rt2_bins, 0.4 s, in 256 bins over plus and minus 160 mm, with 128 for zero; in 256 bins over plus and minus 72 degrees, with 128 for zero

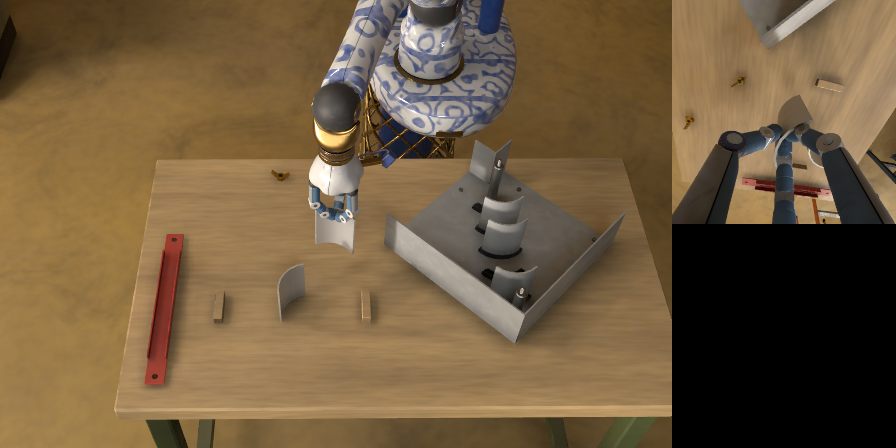R 586 -218 1026, 1 1 -100, 95 -30 1, 0, tips 0 -11 146, 6 4 146, -5 4 146. Base. Camera 1486 -238 2141, -62 1 -79, 1 100 1

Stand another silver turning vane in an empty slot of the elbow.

0 128 128 167 128 128 128 255 128 128 128 128 128 128 128 128 128 128 128 128
